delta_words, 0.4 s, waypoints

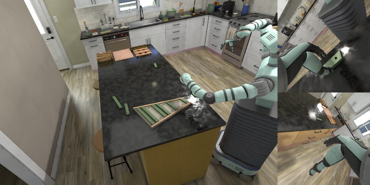R 724 634 1327, 0 100 0, -63 0 77, 81, tips 13 -10 103, 18 89 104, 3 90 105. L 414 940 1148, 0 100 1, -95 0 -30, 42, tips 13 -12 104, 17 -66 105, 4 -67 105. Base. Camera 976, -7 61 79, 99 12 0

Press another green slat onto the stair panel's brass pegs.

R right 0 L left 2 down 17 tipnear 1 close 10t500495500i500506500m499504500 B500500500
